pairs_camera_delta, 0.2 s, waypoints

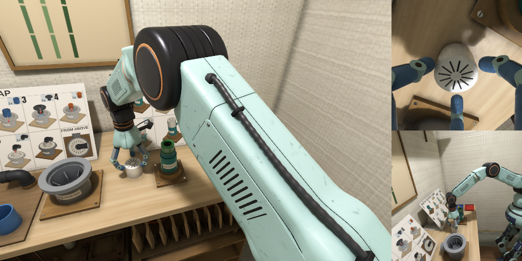R -226 110 695, -2 82 57, 26 56 -79, 61, tips 0 -38 145, 33 19 146, -34 20 146. Base. Camera 550, 3 -82 -57

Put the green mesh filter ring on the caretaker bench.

position x=+0 y=-3 z=-2 rotation rx=-0.1 ry=+0.0 rz=+0.0 grip=+3 thumb thumb_x=+0 thumb_y=-2 thumb_z=+1 index index_x=+2 index_y=+1 index_z=+0 middle middle_x=-1 middle_y=+0 middle_z=+0 | base forward=+0 left=+0 turn_left=+0.0
